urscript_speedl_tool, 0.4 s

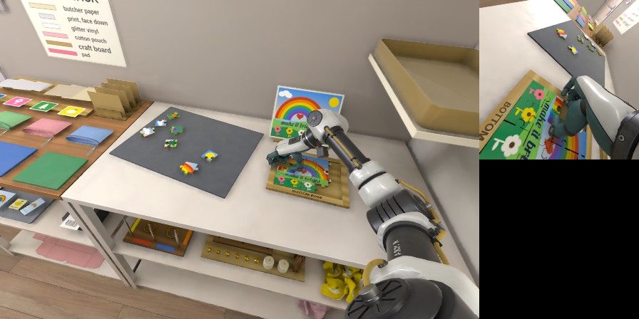R 181 566 570, -1 100 -1, -96 0 26, 29, tips 16 16 107, 16 77 108, 6 44 74, -10 40 66, -21 40 59. Base. Head -35 38. Camera 579, 3 68 73, 100 -5 0

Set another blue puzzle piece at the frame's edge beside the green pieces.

speedl(in_tool([0.029, 0.086, -0.062, 0.00, -0.01, 0.46]), a=5)
rq_move(175)
set_thumb([0.000, 0.000, 0.000])
set_index([0.000, 0.000, 0.000])
set_middle([0.000, 0.000, 0.000])
set_ring([0.000, 0.000, 0.000])
set_little([0.001, -0.002, 0.004])
set_base([0.000, 0.000, 0.000])
set_head([0.00, 0.00])
